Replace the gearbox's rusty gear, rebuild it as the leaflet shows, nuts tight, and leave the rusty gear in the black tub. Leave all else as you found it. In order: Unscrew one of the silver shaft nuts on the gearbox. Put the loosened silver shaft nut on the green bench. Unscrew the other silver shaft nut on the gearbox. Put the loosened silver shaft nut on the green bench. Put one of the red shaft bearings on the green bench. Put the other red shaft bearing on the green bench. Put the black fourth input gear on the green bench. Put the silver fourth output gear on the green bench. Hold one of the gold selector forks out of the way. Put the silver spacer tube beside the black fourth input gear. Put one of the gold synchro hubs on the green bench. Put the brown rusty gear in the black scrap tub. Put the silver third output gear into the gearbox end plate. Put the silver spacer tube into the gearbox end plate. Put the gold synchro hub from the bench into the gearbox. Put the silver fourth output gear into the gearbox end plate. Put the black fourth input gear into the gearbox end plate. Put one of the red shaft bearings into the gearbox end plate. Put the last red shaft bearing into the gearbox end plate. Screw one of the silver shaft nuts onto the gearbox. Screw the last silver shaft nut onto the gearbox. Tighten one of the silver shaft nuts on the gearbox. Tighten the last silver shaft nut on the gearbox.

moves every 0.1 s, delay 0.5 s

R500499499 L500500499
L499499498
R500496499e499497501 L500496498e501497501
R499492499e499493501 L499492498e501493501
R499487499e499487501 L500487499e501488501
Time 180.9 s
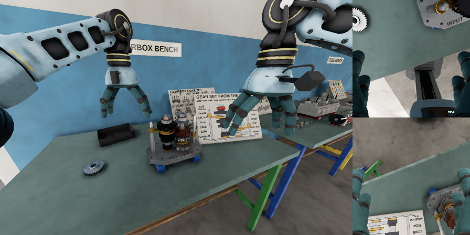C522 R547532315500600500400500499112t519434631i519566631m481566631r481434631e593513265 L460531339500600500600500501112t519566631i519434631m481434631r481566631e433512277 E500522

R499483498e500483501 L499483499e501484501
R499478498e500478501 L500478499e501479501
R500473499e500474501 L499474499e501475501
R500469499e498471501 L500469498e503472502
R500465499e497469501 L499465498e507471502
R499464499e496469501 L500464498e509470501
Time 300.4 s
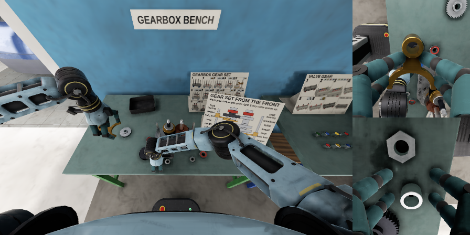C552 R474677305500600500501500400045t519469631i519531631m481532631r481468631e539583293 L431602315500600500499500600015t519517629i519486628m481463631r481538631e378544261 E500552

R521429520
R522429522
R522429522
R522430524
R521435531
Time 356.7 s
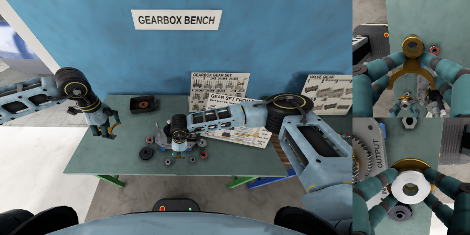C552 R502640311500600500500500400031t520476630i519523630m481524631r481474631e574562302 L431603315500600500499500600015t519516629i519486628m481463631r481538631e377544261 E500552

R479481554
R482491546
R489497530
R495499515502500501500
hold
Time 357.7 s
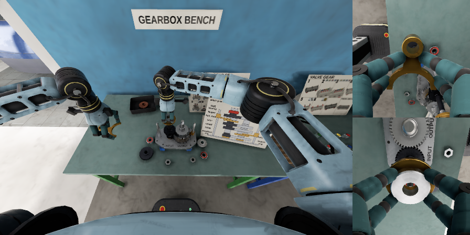C552 R489616343500600499500499400030t520476630i519523630m481523631r481474631e555552304 L431603315500600500499500600015t519516629i519486628m481463631r481538631e378544260 E500552

R500517497
R501520498
R501523498
R501526498
R501531498
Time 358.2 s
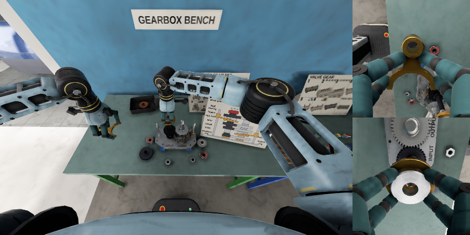C552 R489617343500600500500500400030t520476630i519523630m481523631r481474631e555552304 L431602315500600500499500600015t519516629i519486628m481463631r481538631e378544260 E500552

R500537499
R500532499
R500525498
R500514498
hold
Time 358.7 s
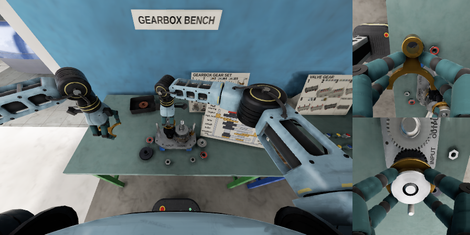C552 R489626343500600500500500400030t520476630i519523630m481524631r481475631e554556304 L431602315500600500499500600015t519516629i519486628m481463631r481538631e377544261 E500552

R500501499t498513496i501479492m501479492r501522493
hold
hold
Ri501479492m501479492r501522493
R501498499i501479492m501479492r501522493
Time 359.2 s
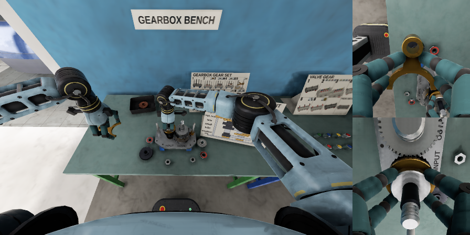C552 R489637343500600500500500400030t520476630i519523630m481523631r481475631e552562303 L431602315500600500499500600015t519516629i519486628m481463631r481538631e377544260 E500552

Ri501478492m501479492r501522493
Ri501478492m501479492r501522493
Ri501479492m501479492r501522493
R501499499t499511496i501482493m501482493r501519494
R500500499t500505499i501492498m501492498r501508498
R500500499500501500500t500499500i500501500m500501500r500499500
R500500498500502500500t500497500i500503500m500503500r500497500
R500499498t500495500i500504500m500504500r500495500
R500487498500502500500t499491500i500509500m500509500r500492500
R500472499t499491501i500510500m500510500r500491500
R501454499t499492501m500507500r500495500
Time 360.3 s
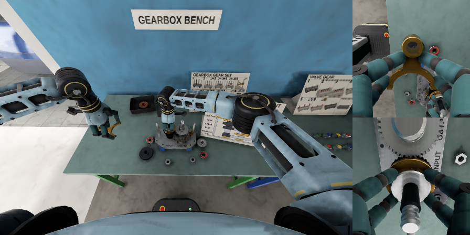C552 R489638343500600500500500400031t520476630i519523630m481524631r481475631e552563303 L431602315500600500499500600015t519516629i519486628m481463631r481538631e377544261 E500552

R502442498t499496500m500504500r500497500
R508444498t500496500i500505500m500505500r500495500
R514455497t500497500
R531471496 Li500505498
R548485495
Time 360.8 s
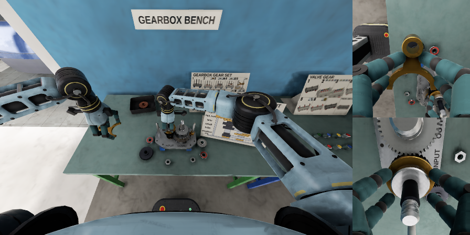C552 R488635343500600500498500400048t519467630i519531631m481532631r481468631e552561303 L431603315500600500499500600015t519516629i519486628m481463631r481538631e378544261 E500552

R563494493
R572500492499499500500 L503499499
R575506491 L512502504
R575514491 L524507511
R571525492 L538512519
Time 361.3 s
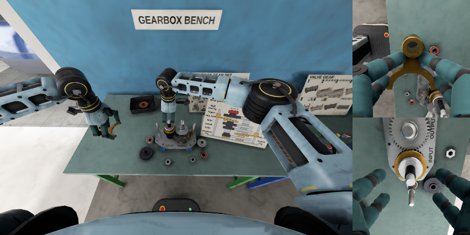C552 R490618343500600500498500400060t519462631i519538631m481538631r481462631e558552305 L431602315500600500499500600015t519516629i519486628m481463631r481538631e378544261 E500552

R566537493 L550517526
R557548494499499499500 L559519531
R548557494 L563521532
R536564495 L564521532e552500553
R526569495 L564521532e557502549
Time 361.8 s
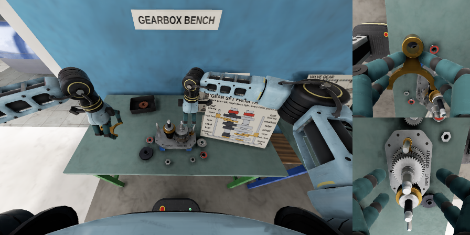C552 R514616341499600501499501400062t519461631i519539631m481539631r481461631e582551301 L433603316500600500499500600015t519516629i519486628m481463631r481538631e379543263 E500552

R516572496e493529499 L564521532
R509574497501499500500e486531502 L563521532
R504567498 L556518529
R501557498 L547516524
R499538498 L533510516
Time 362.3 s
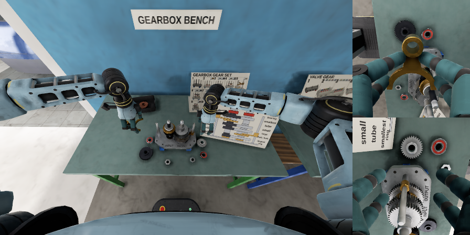C552 R536632339500600500499500400062t519461631i519539631m481539631r481461631e595558293 L451610327499600499499501600015t519516629i519486628m481463631r481538631e393542284 E500552

hold
L507501502501501499500
hold
hold
hold
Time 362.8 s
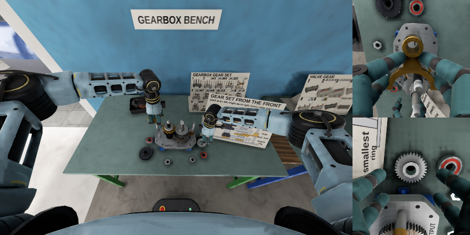C552 R541661338500600499500499400062t519461631i519539631m481539631r481461631e591569293 L476618340499600499499501600015t519516629i519486628m481463631r481538631e415545298 E500552

hold
hold
L500499499
R499499499
hold
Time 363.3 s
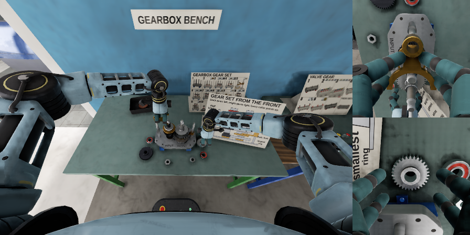C552 R541666338500600500500500400062t519461631i519539631m481539631r481461631e590572293 L481620343500600500500500600015t519516629i519486628m481463631r481538631e419546300 E500552

hold
R499508499 L500508498t500496498i500508497m500525495r500474495
R499517499 L500516498t500495498i500509496m500527494r500472494
R499524499 L500522498i500510496
R499525500 L500523499t500495498
R500524500 L500523499
R499521499t500506500i500493500m500494500r500506500 L500523498
R500515498t500512500i500487500m500488500r500512500 L500526498
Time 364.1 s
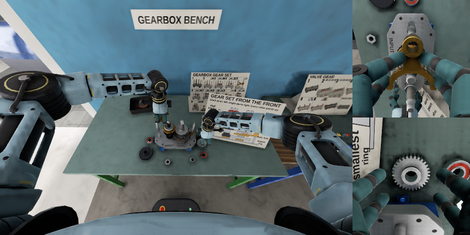C552 R541668338500600500500500400062t519461631i519539631m481539631r481461631e589572293 L481621343500600500500500600014t519516628i519486628m481463631r481538631e420546300 E500552

Rt500512500m500488500r500512500 L501530498
Rt500503500i500495500m500495500r500505500 L502529499
Rt500507499i500487498m500488498r500511498 L502523499m500527494
Rt500514496i500476494m500478494r500521495 Lt500491498i500510496m500526492r500475493
Rt500517495i500473492m500474492r500525493 L502510498m500523493
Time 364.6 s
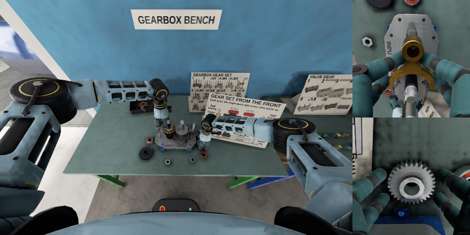C552 R541677338500600499500499400057t519463631i519537631m481537631r481463631e585577293 L481630343500600500500500600013t519516628i519486628m481463631r481538631e421550301 E500552

Rm500477493 Lt500494499i500507497m500521494r500480495
Rt499516496 Li500505498
hold
hold
L501506498
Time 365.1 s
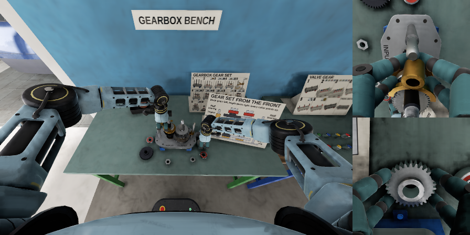C551 R541678339500600500500500400046t519469631i519531631m481530631r481469631e585579294 L481637344501600501500499600000t519509626i519495625m481474629r481527629e423555302 E500552

L501504499
L501502499
R501501500 L500501499t500497499i500504498m500516496r500485497
L500500499t500499500i500502499m500505499r500495499
Lt500501500i500499500m500499500r500501500
Lt500503500i500497500m500497500r500503500
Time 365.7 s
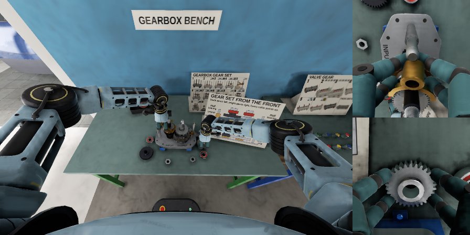C551 R541678339500600500500500400046t519469630i519531631m481529630r481470631e584579294 L481637344502600501500499600000t519508627i519495625m481474629r481527629e422555302 E500552

Lt500504500i500496500m500496500r500504500
L501500498
Lt500502500
Li500499500
Lt500510502i500490502m500497501r500505501
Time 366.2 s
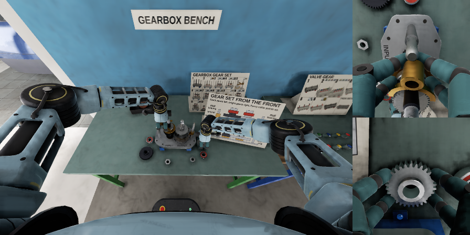C552 R541678339500600500500500400046t519469630i519531631m481529630r481470631e584579294 L480637343501600500500500600000t519509627i519494626m481472629r481528629e422555301 E500552

Lt500517503i500484504m500498501r500509502
Lt500520503i500483504m500501501
L500499500t500512502i500485503r500502501
Lt500508501i500487502m500497501r500502500
Li500490501r500498500
